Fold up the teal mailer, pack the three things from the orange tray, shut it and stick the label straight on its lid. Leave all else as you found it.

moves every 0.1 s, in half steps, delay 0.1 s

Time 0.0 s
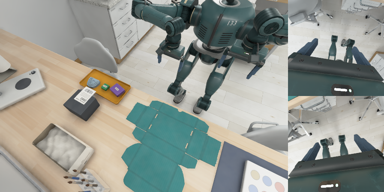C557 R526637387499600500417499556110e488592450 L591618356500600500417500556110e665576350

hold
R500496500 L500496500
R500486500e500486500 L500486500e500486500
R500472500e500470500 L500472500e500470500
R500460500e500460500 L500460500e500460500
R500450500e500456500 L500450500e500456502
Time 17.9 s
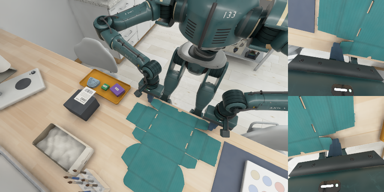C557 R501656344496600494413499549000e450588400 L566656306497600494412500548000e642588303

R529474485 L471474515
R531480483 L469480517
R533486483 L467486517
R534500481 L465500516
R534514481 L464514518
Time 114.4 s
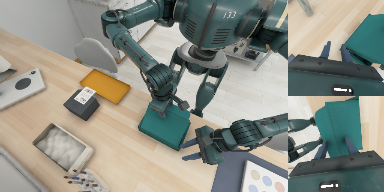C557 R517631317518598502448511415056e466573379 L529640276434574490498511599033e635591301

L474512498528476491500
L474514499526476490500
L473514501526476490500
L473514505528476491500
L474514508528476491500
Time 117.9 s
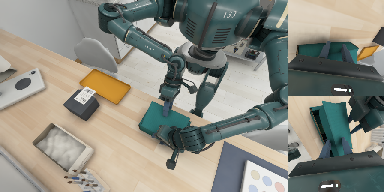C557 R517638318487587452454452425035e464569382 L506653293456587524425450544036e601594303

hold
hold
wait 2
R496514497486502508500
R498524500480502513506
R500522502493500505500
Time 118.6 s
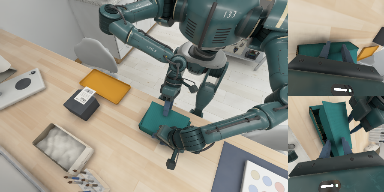C557 R518640319483582446456444429036e464570382 L506653293456587524425450544036e601594303

R503514505509500493505 L502502502
R503510505518500489500 L505500497
R503510507520500487507 L508496489
R505516509523500486500 L509494481
R508522514527500484500e500504500 L509494481
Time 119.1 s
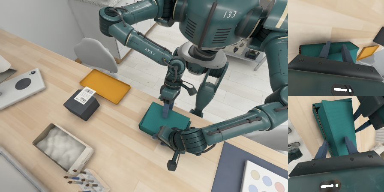C557 R518643320488587453453453425054e464572382 L507652292457587525425450544036e601594303

R506522511525500486500 L509494483
R503520505518500489500 L509494483
R502522502512500492500 L504496489
R502522502509500495500
R500514500505500497500
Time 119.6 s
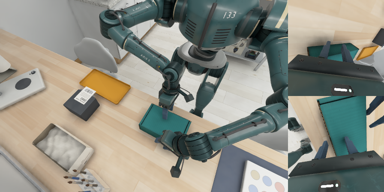C557 R520649322499596471449474418054e464574382 L509651287457587525426450544036e602594302

R498500502500500500497 L500500500500500500497
R488464510490500508500 L502492498
R473424518479502517496 L505484497500500500497
R452414520472502520500 L505480497
R431430521474502520497e465454561 L505482497
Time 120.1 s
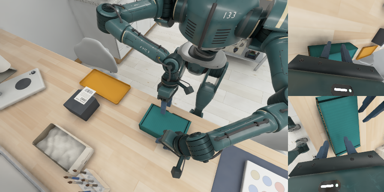C557 R516639325491592462451463421049e461570385 L510648287457587525426450544031e602593302

R413452521474502520500e459466574 L505484495
R403468524474502522500 L507482495500500500496
R400476527474502522500 L507482497
R400480529474502520495 L505482497500500500497
R399484531474502520500 L505482497500504500500e500484498
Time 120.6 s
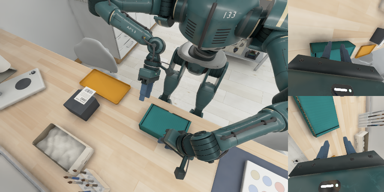C557 R494629331476578443459438433046e450564406 L511644286457587525426450544027e604591301

R400488535474504522497 L505482497498508500500
R402490540474504522500 L505482497492518499500
R405494546474502520500 L506482499488530500496
R408500553472502520500 L506480501486534500500
R409502557474502520495 L504482501486534500500
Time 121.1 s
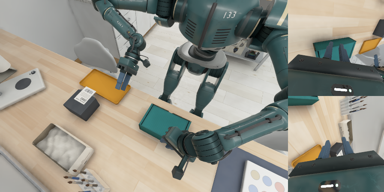C557 R464625343460553425473415454038e443574438 L513639285461588526434454560020e603587301

R410504560485502514500 L504482503486534500500
R410506560 L503484507488536500495
R411510558 L502484511488536500500
R410516553500500500495 L500486512486534500500
R409530543 L499490516486534500500
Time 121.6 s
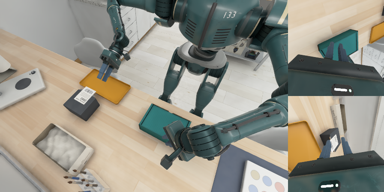C557 R440627359456543421479409463029e452585472 L513634287470592526458463583015e599584302

R417540532 L497494518486534500496e489484502
R450528520 L497496516486534500500
R484510507 L497496518486534500500
L497498520488534500500
L495498517488536500497
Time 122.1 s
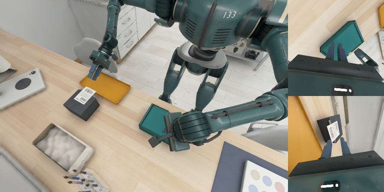C557 R426634365456542421479409463028e457586479 L513632291477595522485475596011e597581303

L495500517486536500500
L497500520486534500500
L497500520486534500500
L495500519486534500500e489488504
L495500517488534500500e493488503
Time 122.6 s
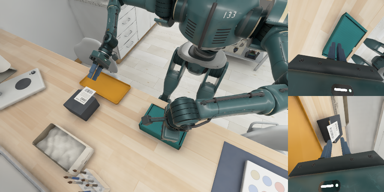C557 R427634365456543421479409463028e457586479 L511632297485598515521489597007e594580304

Re500500500 L495498517488534500493e493490503
L497498516488530500500
L497502516490526500500
L496498510492520501500
L499500506496512499500
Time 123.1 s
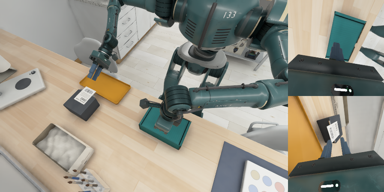C557 R427634365456542421479409463028e457587479 L510632302488599508548499588000e592577305

L499500504498504500500
hold
hold
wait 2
R496508497489500506500
R495518495480500513500
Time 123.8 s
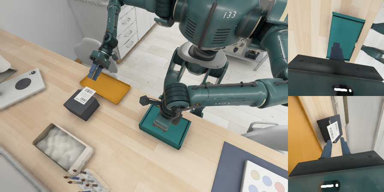C557 R427634365456543421479410463028e457587479 L510632302488599506551501586000e592577305

R497520493477500514500
R499520494478500512500
R499518494476500512500
R499518492473500514500
R502524490471498517500
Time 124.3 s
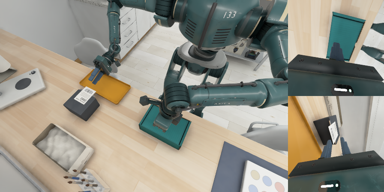C557 R425639363452520415490402482028e453587473 L510632302488599506551501586000e592577305

R500522486473498516500e467502411
R494512477483498507500e482512442
R487500471e491510468
R485498471e496508479
R486500475e498508489
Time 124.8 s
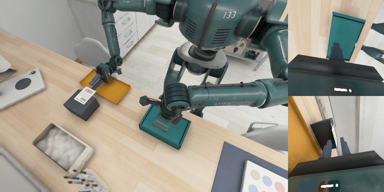C557 R424643358452499412500400501028e446586455 L510632302488599506551501586000e592577305

R492500486
hold
hold
R500500502500500500472
hold
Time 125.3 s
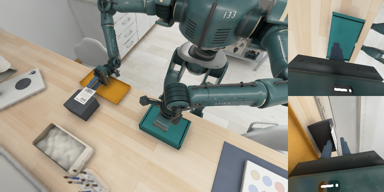C557 R422643355452500412500400500028e445588454 L510632302488599506551501586000e592577305

hold
hold
hold
hold
R502496502
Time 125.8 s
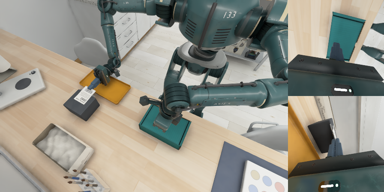C557 R422643355452500412500400500000e445588454 L510632302488599506551501586000e592577305

R508492514
R511490518
R504492511
hold
R500500500
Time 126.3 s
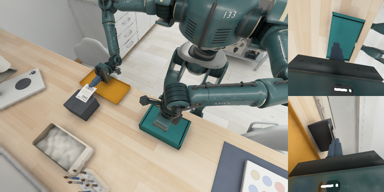C557 R424641358452500412500400501000e446587457 L510632302488599506551501586000e592577305

hold
hold
hold
R528478493502502498500e509504520
R559458486505502497500e511502532
R581468488507500497500e506504513
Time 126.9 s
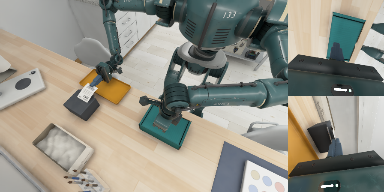C557 R426639357451500413500400500000e447588459 L510632302488599506551501586000e592577305

R590490487
R591500487504500499500
R592502486505500497500
R592502486505500497500
R592502486505500497500
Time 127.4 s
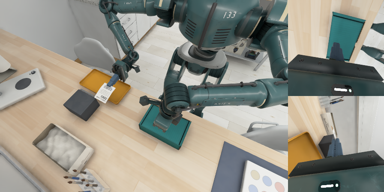C557 R450635353451506413497400495000e446590456 L510632302488599506551501586000e592577305

R592500484505500497500e493530422
R593500482505500497500e496530406
R585500466504500499500
R580500451504500499500
R577502444505500497500
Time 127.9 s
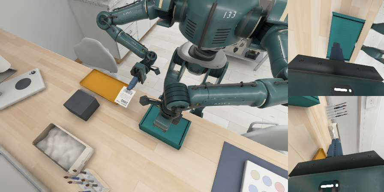C557 R477635346451511414495401490000e444599433 L510632302488599506551501586000e592577305

R579504445505500497500e533538390
R579506445505500497500e543536394
R579506445505500497500e549534403
R578508447505500497500e556534412
R578508449505500497500e560532421
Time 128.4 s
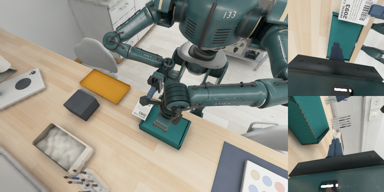C557 R496636332451516414492401486000e454609404 L510632302488599506551501586000e592577305

R571508455505500497500e558526435
R559508462e552520448
R541506473502500498500
R525502482
R512500492
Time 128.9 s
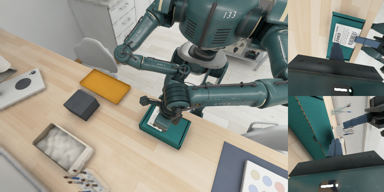C557 R513639320451520415490402482000e468616387 L510632302488599506551501586000e592577305

hold
hold
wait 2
R502514500500498500500 L495526505497500493500
R504524501 L488550510494498487500
R502526500500498500500 L486560512493496484500
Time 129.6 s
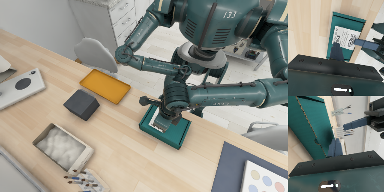C557 R514639320452520415490402483000e470617386 L510632302488599506551501586000e590578305

R502518500 L488556510492498486500
R502510502 L493546507493500491500
L498530502
L500514500
hold
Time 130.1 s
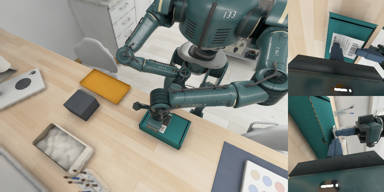C557 R515644320453520414490402482000e470619387 L507647305500600500549500587000e582583309

hold
hold
hold
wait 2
R500500500500500500510
hold
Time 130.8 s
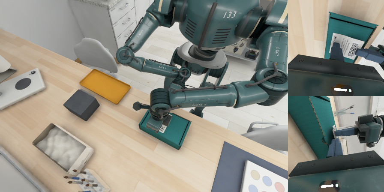C557 R515644320453520414490402482000e470619387 L507647305500600500549500587000e582583309

hold
hold
R503500505
R511498518
R517494529
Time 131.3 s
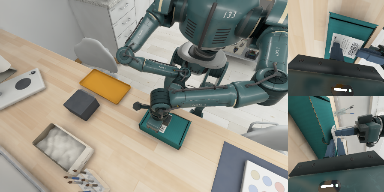C557 R516644321453520414490402482010e470619387 L507647305500600500549500587000e582583309

R517494529
R500496533
R475498540e474516544
R452500542e457520572
R441500538e451504573
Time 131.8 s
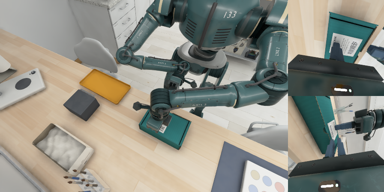C557 R515642331453521414490402482010e469622392 L507647305500600500549500587000e582583309

R438500532
R436500528
R433498523500500500504
R432494519
R431492512500500500510e459454560
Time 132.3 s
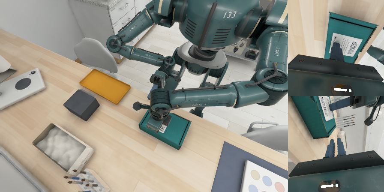C557 R497642339453520414490402482010e455618411 L507647305500600500549501587000e582583309

R432492508e466452557
R432490506500500500516e471454560
R430488504e475454561
R445492503 L500502498
R473498501 L500490500e498488500
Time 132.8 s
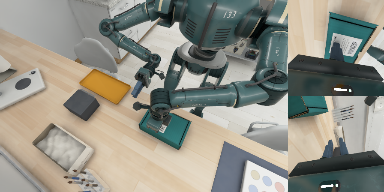C557 R479639342453520414490402482025e446605427 L507647305500600500549501587000e582583309

L506486513e509484497
L520492538e520490489
L523506541e520498489
L513514520
L503516505
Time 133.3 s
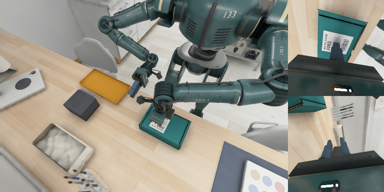C557 R477639342453520414490402482026e446603430 L511646311500600500549501587000e585581308

L500510500
R500500500 L500500500
L500490500
L500484500500500500513
hold
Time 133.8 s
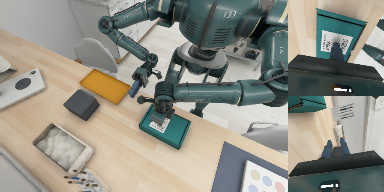C557 R477639342453521414490402482026e446603430 L511646311500600500549500587000e585582307

L498498500
hold
L500500500500500500512
L500500500
hold
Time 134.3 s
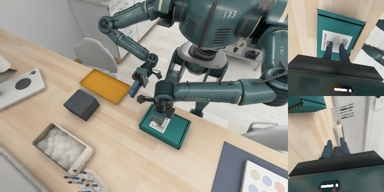C557 R477639342453520414490402482026e446603430 L511645311500600500549500587025e585581307

hold
L500506500
L500516500
L500518500
L500510500
L500502500
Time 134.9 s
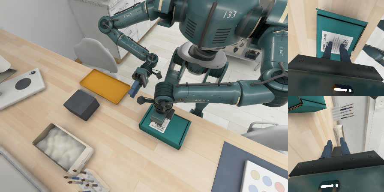C557 R477639342453520414490402482026e446603430 L511647311499600500549501587024e585582307

L500490500502500498500
L495486503502500498517
L488490508500500500500
L482498511500500500528
L480500511
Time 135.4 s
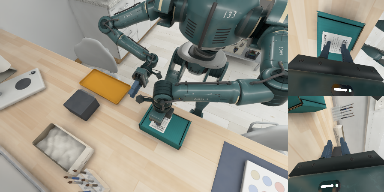C557 R477639342453520414490402482026e446603430 L509645312500600500549500587039e584581308

L484506507
L493516503
L500518502
L500510500
L500504500
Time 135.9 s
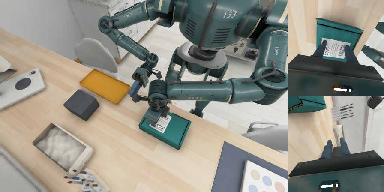C557 R477639342453520414490402482026e446603430 L506647314500600500549500587058e581583310

L500492500
Re500500498 L518488491e518484489
L551490472
L556504469
L529516483
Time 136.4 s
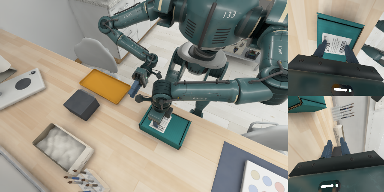C557 R477639342453520414490402482026e446603430 L511645311500600500549500587058e586581307

L507518497
hold
L500504502
L500492502
L504468501502500500500
